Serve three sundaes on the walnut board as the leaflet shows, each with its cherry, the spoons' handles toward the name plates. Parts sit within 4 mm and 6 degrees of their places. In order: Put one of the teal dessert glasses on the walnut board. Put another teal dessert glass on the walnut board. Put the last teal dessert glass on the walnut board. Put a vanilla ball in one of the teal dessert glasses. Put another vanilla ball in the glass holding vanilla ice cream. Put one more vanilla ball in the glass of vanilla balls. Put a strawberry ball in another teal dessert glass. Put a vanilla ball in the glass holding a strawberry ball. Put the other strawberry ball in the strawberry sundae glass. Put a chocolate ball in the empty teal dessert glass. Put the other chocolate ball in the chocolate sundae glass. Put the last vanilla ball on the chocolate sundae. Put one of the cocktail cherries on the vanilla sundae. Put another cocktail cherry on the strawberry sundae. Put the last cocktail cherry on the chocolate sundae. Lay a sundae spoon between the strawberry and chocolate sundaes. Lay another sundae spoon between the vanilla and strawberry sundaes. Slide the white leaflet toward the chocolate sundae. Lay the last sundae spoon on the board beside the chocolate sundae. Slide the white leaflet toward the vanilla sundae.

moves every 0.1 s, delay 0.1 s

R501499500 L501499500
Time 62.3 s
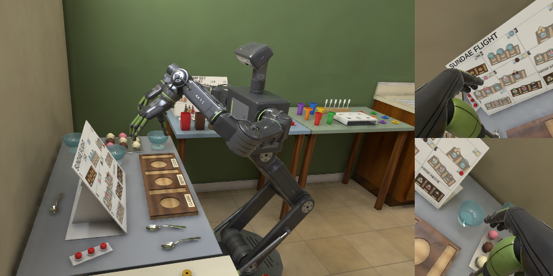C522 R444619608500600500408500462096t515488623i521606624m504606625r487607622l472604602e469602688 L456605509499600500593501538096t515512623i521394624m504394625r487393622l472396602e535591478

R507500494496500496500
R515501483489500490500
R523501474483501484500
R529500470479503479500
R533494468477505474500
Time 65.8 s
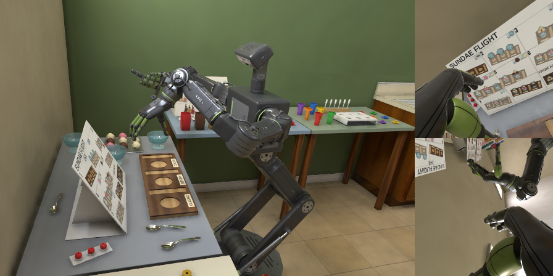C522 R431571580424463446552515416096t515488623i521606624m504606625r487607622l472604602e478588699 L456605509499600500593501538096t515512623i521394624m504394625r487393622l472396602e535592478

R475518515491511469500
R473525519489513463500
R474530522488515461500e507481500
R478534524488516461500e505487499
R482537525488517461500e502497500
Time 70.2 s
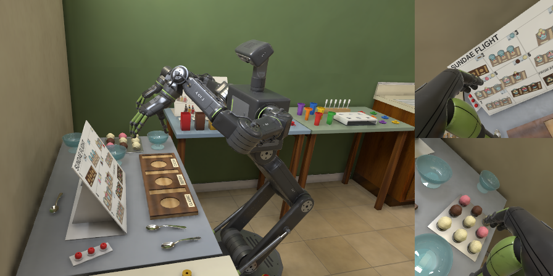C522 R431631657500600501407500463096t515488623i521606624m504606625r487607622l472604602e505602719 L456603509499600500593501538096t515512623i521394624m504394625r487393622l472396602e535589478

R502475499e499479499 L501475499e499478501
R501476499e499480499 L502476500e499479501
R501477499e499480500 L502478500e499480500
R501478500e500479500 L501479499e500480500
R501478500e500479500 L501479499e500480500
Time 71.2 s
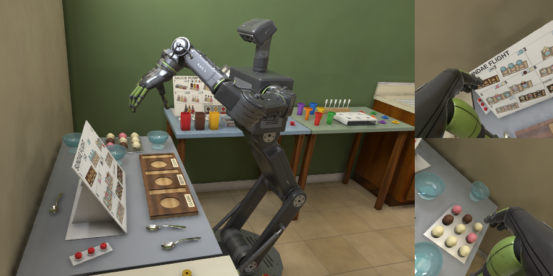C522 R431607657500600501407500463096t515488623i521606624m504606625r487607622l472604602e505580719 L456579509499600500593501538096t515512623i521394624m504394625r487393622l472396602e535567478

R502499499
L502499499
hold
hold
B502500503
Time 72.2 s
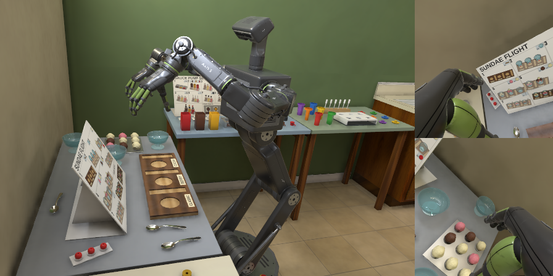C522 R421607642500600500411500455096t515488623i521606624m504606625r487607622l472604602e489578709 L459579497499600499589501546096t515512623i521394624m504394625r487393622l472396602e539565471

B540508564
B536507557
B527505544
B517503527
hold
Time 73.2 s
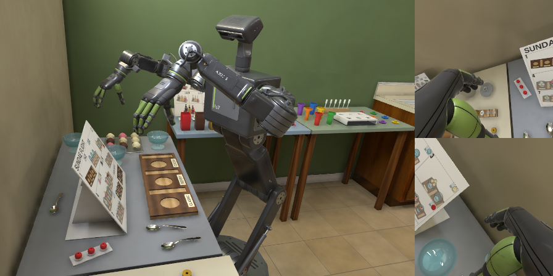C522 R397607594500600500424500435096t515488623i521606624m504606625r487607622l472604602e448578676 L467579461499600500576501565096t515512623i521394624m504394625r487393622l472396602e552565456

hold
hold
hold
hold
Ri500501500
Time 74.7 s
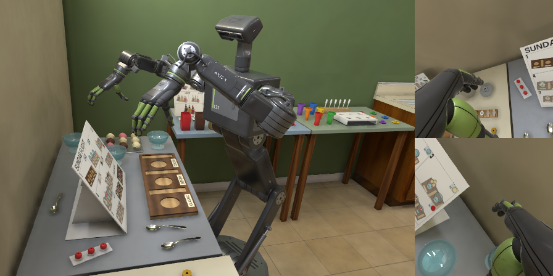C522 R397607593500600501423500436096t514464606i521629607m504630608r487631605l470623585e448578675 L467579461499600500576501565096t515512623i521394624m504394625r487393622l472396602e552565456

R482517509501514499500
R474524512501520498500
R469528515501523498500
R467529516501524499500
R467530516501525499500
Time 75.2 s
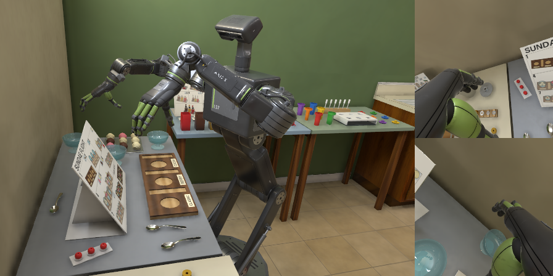C522 R386617598503600501409504459096t515464606i521629607m504630608r487631605l469624584e446576674 L467579461499600500576501565096t515512623i521394624m504394625r487393622l472396602e552565456

R468529516501526499500
R467529516500526499500
R467529517500525499500e481495478
R467529517500525499500e480500475
R467530516500525499500
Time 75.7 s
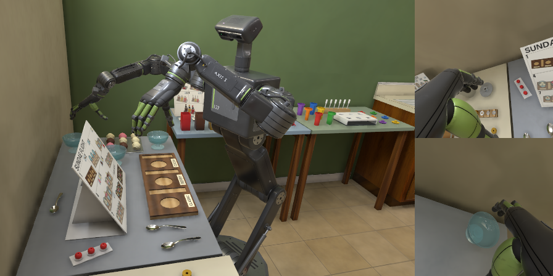C522 R365636607508600499401508509096t515464606i521629607m504630608r487631605l469624584e438571664 L467580461499600500576501565096t515512623i521394624m504394625r487393622l472396602e552566456

R467529516500525500500
R468528516500525500500
R470526514500523499500
R475521512500519499500
R482514509500514500500
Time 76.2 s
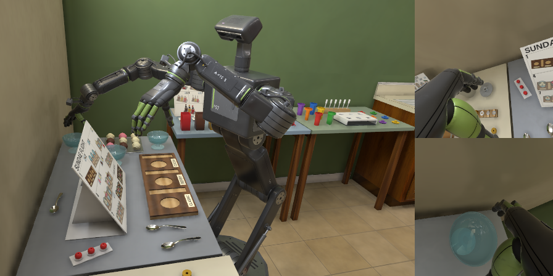C522 R347652615510599495414511550096t515464606i521629607m504630608r487631605l469624584e427573646 L467580461499600500576501565096t515512623i521394624m504394625r487393622l472396602e552566456

R492506504500507501500
hold
hold
hold
hold
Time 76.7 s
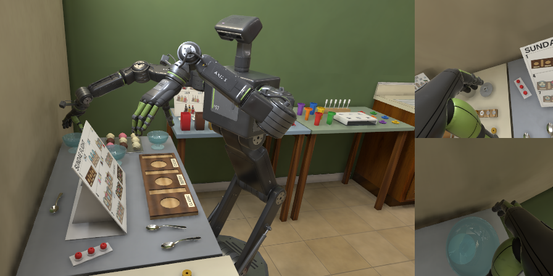C522 R344655616509599494419511558096t515464606i521629607m504630608r487631605l469624584e424576639 L467579461499600500576501565096t515512623i521394624m504394625r487393622l472396602e552566456

R501508499
R501517499
R502521499
R502519500
R502515499499500501500
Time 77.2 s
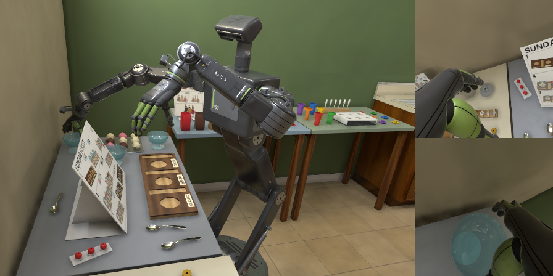C522 R344663616509599494419511558096t515464606i521629607m504630608r487631605l469624584e424580637 L467580461499600500576501565096t515512623i521394624m504394625r487393622l472396602e552566456

R501509500
R501503500
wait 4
R502498500
hold
hold
R502497500t500504504i500494505m500494505r500494505l502494506
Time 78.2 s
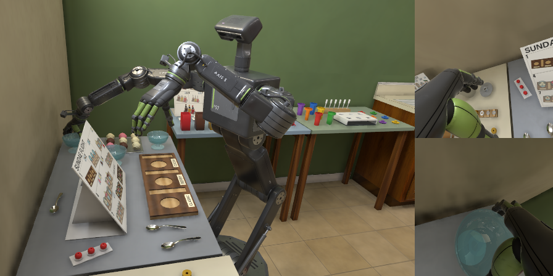C522 R344667616508599493419511558096t515464606i521629607m504630608r487631605l469624584e424582635 L467579461499600500576501565096t515512623i521394624m504394625r487393622l472396602e552566456

Rt500512510i500488510m500488510r500488510l502489511
R502498500r500488510l502489511
Rt500510507i500489509m500488509r500488509l500488510
Rt500506503i500502498m500488508r500487508l500487509
Rt500504502m500488507r500486506l500486508
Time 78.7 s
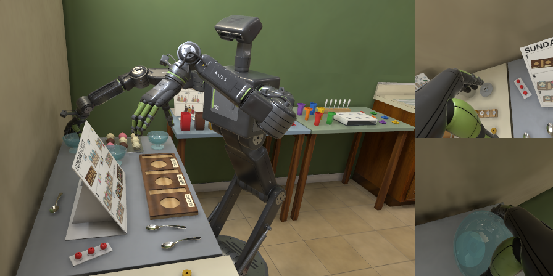C522 R344666616508599493419511558096t515476616i521619616m504618619r487618616l472610598e424582636 L467579461499600500576501565096t515512623i521394624m504394625r487393622l472396602e552566456

Rt500494497m500487504r500486503
Rt500489493m500487501r500501500l500504497
Rm500488500r500504499l500508496
Rt500504501i500499500m500501500l500508496
Rt500517508i499495503m500502501r500499500
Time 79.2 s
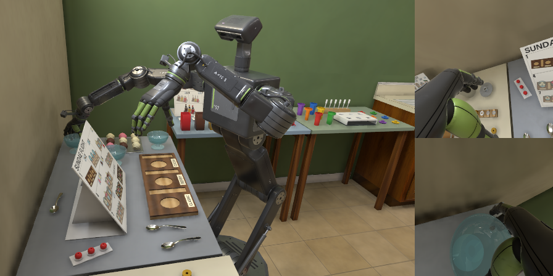C522 R344667616509599493419511558096t516469612i521623613m504598625r487608621l472603603e424582636 L467579461499600500576501565096t515512623i521394624m504394625r487393622l472396602e552566456

Rt500523510i499492504m500500501
Rt500516506i500495503r500499500
Rt499511503i500495503m500490500r500499501l500498501
R501498500t498509503i500495503m501485500r500496502
R501491500t498511503i500494503m501484500r500494502
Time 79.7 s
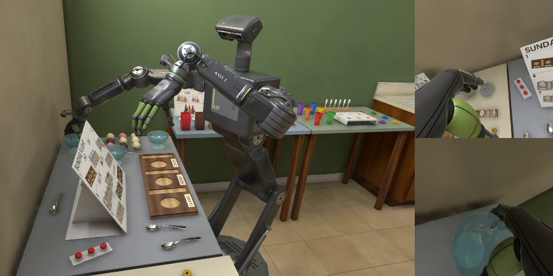C522 R344666616509599493419511558096t517484620i521615617m504604625r487607621l472606601e424582636 L467579461499600500576501565096t515512623i521394624m504394625r487393622l472396602e552566456

R502482500t497513503m501483500l500501499
R509470496500498500500t497514503i500495502r501496501e503480513
R518462491500495500500t496515502i500494502m501482500l500502499
R531466484500490500500t495516503m501481501r501496501
R542475479500486500500
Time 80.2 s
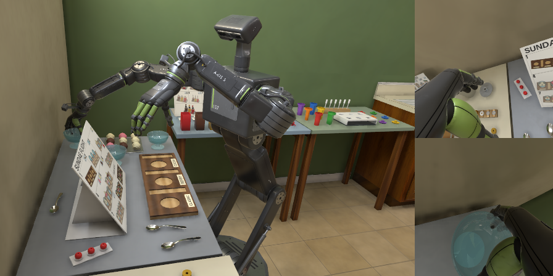C522 R347656614509599494417511555096t518484621i521613618m504604625r487605622l472606601e425575642 L467579461499600500576501565096t515512623i521394624m504394625r487393622l472396602e553565456

R548480476500484500500t494515503l500499501
R548481476500483499500
R548482474500483499500
R547483473500483499500t495514502m501480500l500498501
R548485472500483499500
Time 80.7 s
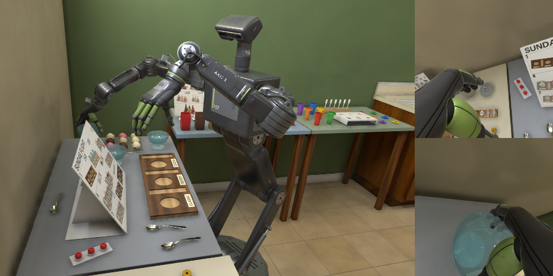C522 R371645603509599497405510530096t516484621i521613618m504604625r487605622l472606601e433572658 L467579461499600500576501565096t515512623i521394624m504394625r487393622l472396602e552565456

R548487471500483499500e505498506
R547489470500483500500t494513502m501480501l500501499e502496503
R547491469500483500500e498496496
R546493468500483499500
R545493466500483499500
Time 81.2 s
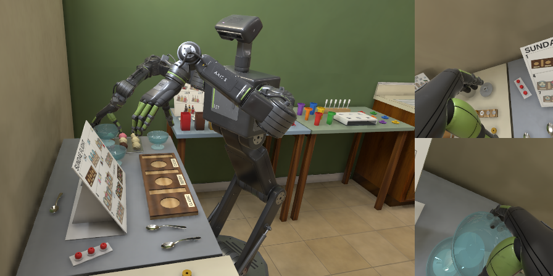C522 R396639588510600500400510499096t516484621i521612618m504604625r487605622l472604602e436571662 L467579461499600500576501565096t515512623i521394624m504394625r487393622l472396602e552565456

R545495466500484499500
R545496466500484499500
R544498465500484500500t496513502i499494502m501479500r501495501l500501500e484491471
R543499464500484500500e483489465
R542500463499483499500e485491460
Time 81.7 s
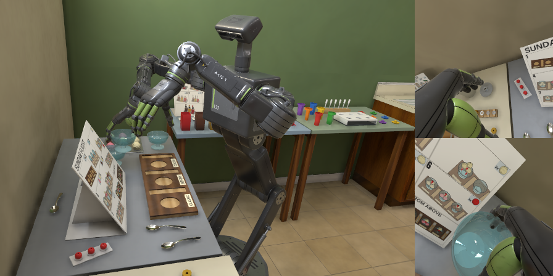C522 R419638571509599504405510470096t515484621i521612618m504604625r487604622l471606601e430569652 L467579461499600500576501565096t515512623i521394624m504394625r487393622l472396602e552565456

R542501464500483499500r501497501l501498501e486494456
R541501463500484500500e486495452
R541503462499484500500e489498448
R539506461499484500500e492499447
R538507460500483500500m502479501r501495501l500501499e495500446
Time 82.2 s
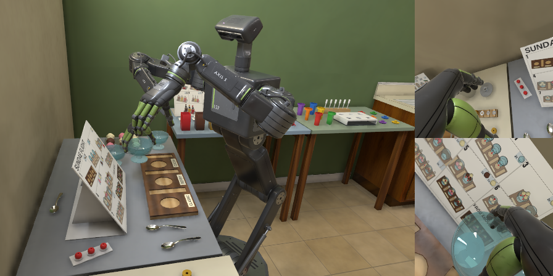C522 R442640551508599506419510443096t516484621i521612618m504604625r487604622l472604602e422565627 L467579461499600500576501565096t515512623i521394624m504394625r487393622l472396602e552565456

R538507460500483500500e499502446
R537508460499484500500e503507448
R536510460499484500500t497513503r501498501l500501499e507508449
R534511460500484500500e510508451
R534511459500484500500e512510454
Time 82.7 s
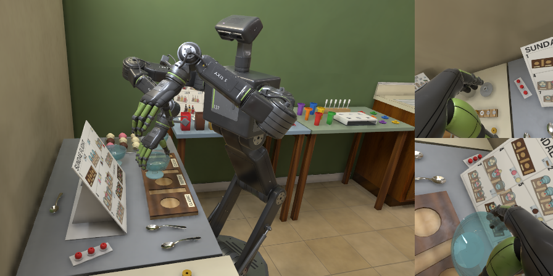C522 R461645530506599509440510421096t516484620i521611618m504603625r488604622l472605601e423567598 L467580460499600500576501565096t515512623i521394624m504394625r487393622l472396602e552565456

R532511460499484499500i499496502m501480501r500495501e515510458
R528509466499486499500
R521507474499489500500
R512503486i499495502r501499501
hold
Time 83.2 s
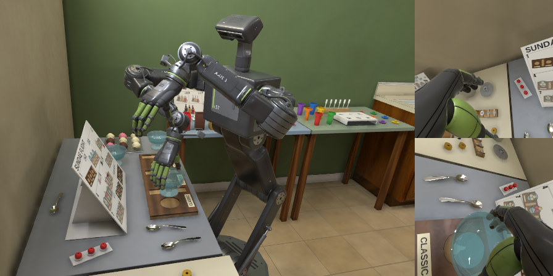C522 R477651511504599511463511408096t516483620i521612619m504603626r487603622l472606601e431572577 L467580460499600500576501565096t515512623i521394624m504394625r487393622l472396602e552565456

R500498502499500500500r501497501
hold
R500500502
R499508503501500498500
R498516504501500497500
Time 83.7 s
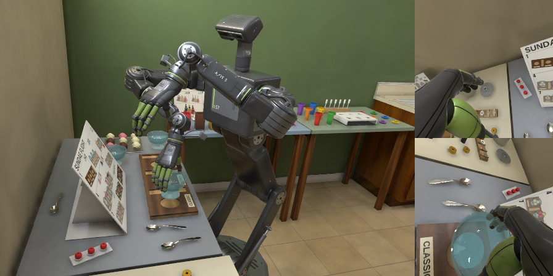C522 R478652510503599510465510407096t516483620i521612619m504603626r488604622l472606601e431573576 L467580460499600500576501565096t515512623i521394624m504394625r487393622l472396602e552565456

R498520504501500498500
R499519503e501513499
R500514502e502507497
R500509501
R501504501
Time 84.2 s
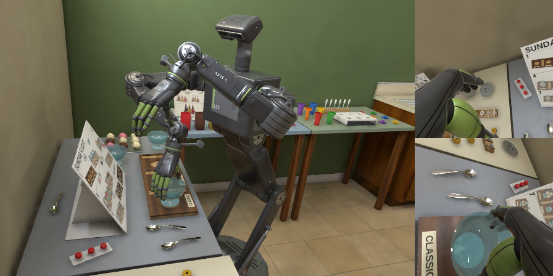C522 R478661510506599512465513407096t516483620i521612619m504603626r488604622l472606601e431579576 L467580460499600500576501565096t515512623i521394624m504394625r487393622l472396602e553565456

hold
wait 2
Rt498507502i499498501m500490501r500498501
Rt500501500i500500501m500500501r500500501
Rt500498499i500502499m500502500r500502500l500502499
Rt500496497i500504497m500504498r500504498l500505497
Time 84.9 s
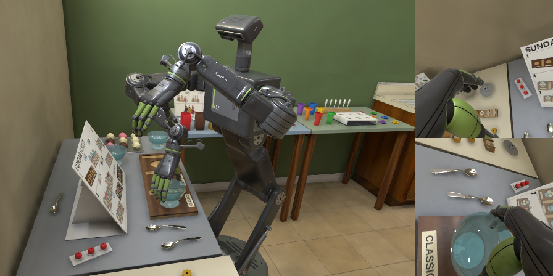C522 R478662510506599511465512407096t517482620i521613618m504604626r487605622l472606601e431580576 L467580460499600500576501565096t515512623i521394624m504394625r487393622l472396602e552565456

R500500502t499493496i500511491m500516490r500516490l499512491
Rt499485488i500514490m500520485r501522485l499512490
Rt497488491m500515490r501514490l499509492
R500499501t499492493i500506497m500510493r500509493l499507493
Ri500500501
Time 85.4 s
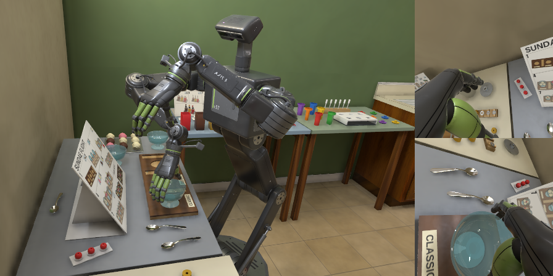C522 R478663511506599511465513407096t514469612i521628608m504624613r488625609l471620589e431580576 L467580460499600500576501565096t515512623i521394624m504394625r487393622l472396602e552565456

hold
hold
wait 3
R499500502
hold
hold
